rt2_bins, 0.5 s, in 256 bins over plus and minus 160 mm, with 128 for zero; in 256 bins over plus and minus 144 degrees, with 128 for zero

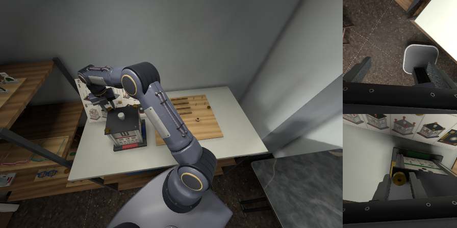R 612 -110 1044, 0 0 -100, -29 -96 0, 35. L 423 332 1174, 0 0 -100, 0 -100 0, 110. Base. Head -42 52. Camera 29 -49 1601, 45 -41 -79, -67 -74 0

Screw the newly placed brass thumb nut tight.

0 128 127 128 128 128 184 173 128 128 128 128 128 128 0 128 128 128 128 128
